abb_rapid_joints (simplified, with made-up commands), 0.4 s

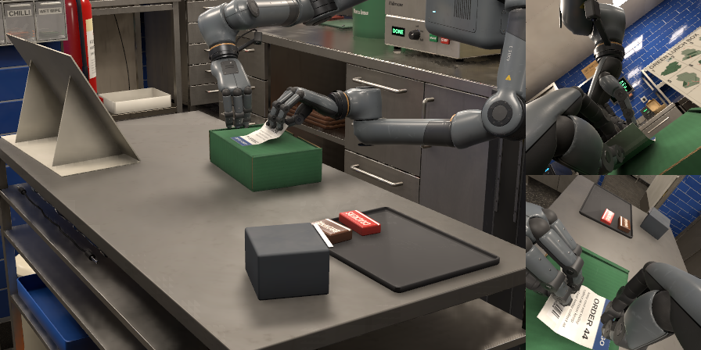R joints 61 28 -51 69 87 -73 -41, 625 -12 958, -9 -8 -99, 8 99 -9, 0, tips 16 40 123, 24 51 125, 6 50 124, -13 51 121. L joints 11 17 -57 90 -77 -63 99, 552 -4 947, 80 8 -59, -59 -5 -81, 0, tips 17 -41 122, 24 -53 124, 6 -53 125, -13 -47 119. Torso joints 728. Base. Camera 1140 1725 1404, -29 -91 -30, -95 31 -1
T_ROB_R: MoveAbsJ [60.9,27.7,-50.8,69.3,86.8,-73.0,-41.4], v10, fine, tool0;
T_ROB_R: g_MoveTo 0.0;
T_ROB_R: Set_thumb [16.4,40.3,123.1];
T_ROB_R: Set_index [23.9,51.5,124.8];
T_ROB_R: Set_middle [5.6,50.5,124.0];
T_ROB_R: Set_ring [-12.9,51.3,121.1];
T_ROB_L: MoveAbsJ [11.3,16.7,-57.2,89.6,-76.8,-63.0,99.4], v10, fine, tool0;
T_ROB_L: g_MoveTo 0.0;
T_ROB_L: Set_thumb [17.0,-41.3,121.8];
T_ROB_L: Set_index [24.0,-52.9,124.3];
T_ROB_L: Set_middle [5.6,-52.8,124.7];
T_ROB_L: Set_ring [-12.6,-46.6,119.5];
Set_torso [727.7];
Set_base [0.0,0.0,0.0];

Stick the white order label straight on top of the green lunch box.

T_ROB_R: MoveAbsJ [59.2,25.7,-52.0,67.8,85.2,-70.6,-42.3], v80, fine, tool0;
T_ROB_R: g_MoveTo 0.3;
T_ROB_R: Set_thumb [16.9,42.1,122.4];
T_ROB_R: Set_index [23.8,50.0,124.6];
T_ROB_R: Set_middle [5.6,49.7,123.6];
T_ROB_R: Set_ring [-13.3,51.2,121.2];
T_ROB_L: MoveAbsJ [11.2,16.7,-57.1,89.6,-76.8,-63.0,99.4], v10, fine, tool0;
T_ROB_L: Set_thumb [19.4,-53.9,117.3];
T_ROB_L: Set_index [23.0,-42.2,119.6];
T_ROB_L: Set_middle [5.6,-44.8,119.9];
T_ROB_L: Set_ring [-13.0,-46.7,119.6];
